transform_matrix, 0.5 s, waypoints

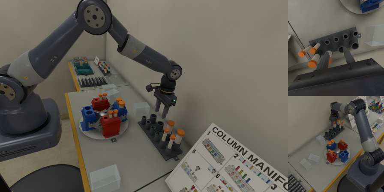R 605 -174 956, 0 1 -100, 0 100 1, 46. Base. Camera 195 -583 1363, 50 70 -50, 85 -50 15
matrix: -1.000 0.002 -0.002 0.605 0.002 1.000 0.006 -0.174 0.002 0.006 -1.000 0.956; gripper: 0.046
base: 0.000 0.000 0.000

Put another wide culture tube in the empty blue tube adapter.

matrix: -1.000 0.002 0.001 0.646 0.002 1.000 0.002 -0.227 -0.001 0.002 -1.000 0.943
